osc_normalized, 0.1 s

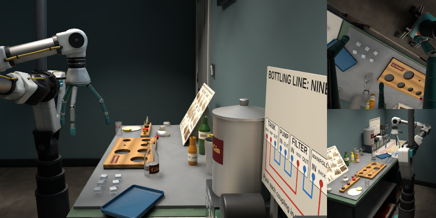R 305 -427 222, 0 0 -100, 0 100 0, 175, tips 0 -96 200, 83 48 200, -83 48 200. Base. Camera 616 -1458 481, -2 98 -19, 100 2 -2

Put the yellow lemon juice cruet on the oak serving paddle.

[0.030, 0.010, -0.014, 0.000, 0.000, 0.000, -1.00, 0.000, 0.025, 0.000, -0.022, -0.009, 0.000, 0.021, -0.009, 0.000, 0.000, 0.000, 0.000]
